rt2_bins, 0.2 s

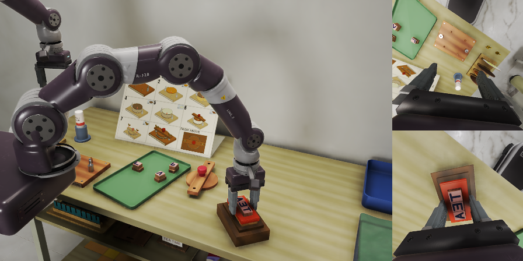R 318 -584 71, 0 -1 -100, -58 81 0, 52. L 442 76 297, 0 0 -100, -20 98 0, 94. Base. Camera -508 -716 715, 85 28 -44, 32 -95 1

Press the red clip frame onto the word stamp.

0 129 127 135 128 128 128 140 129 126 128 128 128 128 0 128 128 128
